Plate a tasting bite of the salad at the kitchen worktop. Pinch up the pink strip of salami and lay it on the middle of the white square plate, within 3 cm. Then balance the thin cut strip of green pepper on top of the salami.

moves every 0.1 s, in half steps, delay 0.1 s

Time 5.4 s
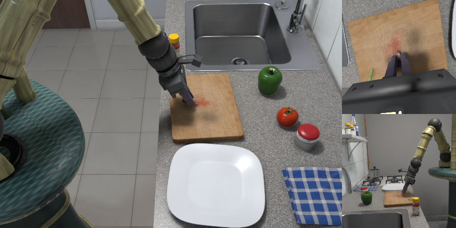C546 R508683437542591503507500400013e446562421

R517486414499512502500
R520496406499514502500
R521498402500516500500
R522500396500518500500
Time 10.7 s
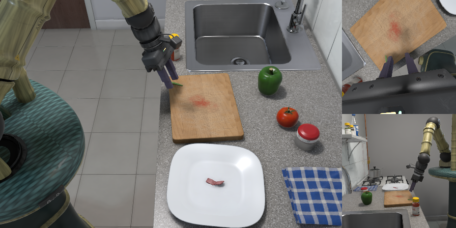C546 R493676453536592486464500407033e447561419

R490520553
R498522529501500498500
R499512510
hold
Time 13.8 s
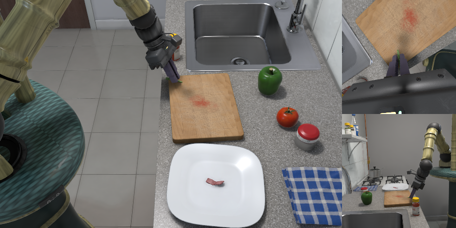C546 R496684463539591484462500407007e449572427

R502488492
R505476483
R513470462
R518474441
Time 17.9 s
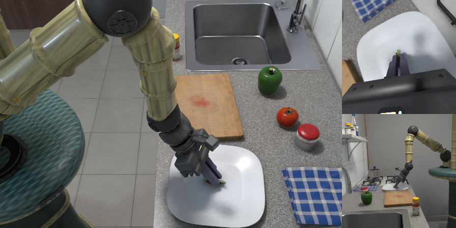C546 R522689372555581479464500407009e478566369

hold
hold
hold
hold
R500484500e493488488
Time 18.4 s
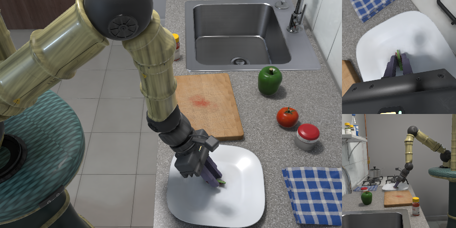C546 R522690372555581479464500407016e478566367

R498464501499500502514e481472478
R489444501504500509500e458446488
R480432505506500516520e436428507
R474434512507500519500
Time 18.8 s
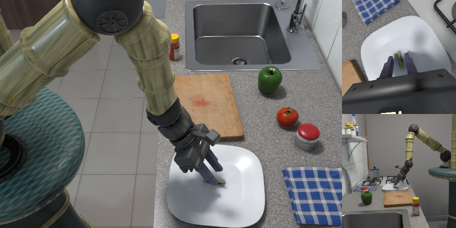C546 R522683372552583480464500407030e473560365

R470446512507500519500e437444534
R470456512506500516520
R472460513505500512500
R475468510502500507500
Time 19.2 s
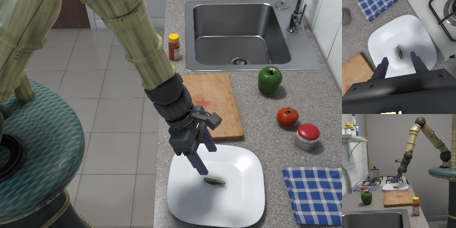C546 R516671374541590484464500407070e460547371

R484482504501500504500
hold
R500500500
hold
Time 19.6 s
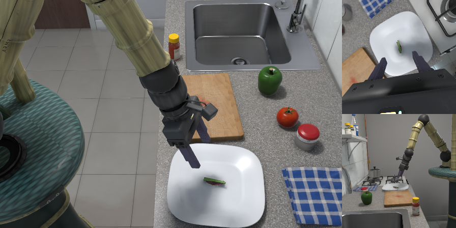C546 R512666376538591486464500407070e455544371

hold
hold
hold
hold
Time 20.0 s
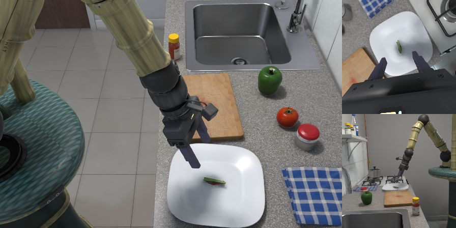C546 R512666376538591486464500407070e455544371

hold
hold
hold
hold
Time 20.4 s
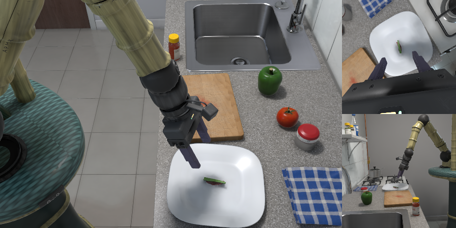C546 R512666376538591486464500407070e455544371

hold
hold
hold
hold
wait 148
done
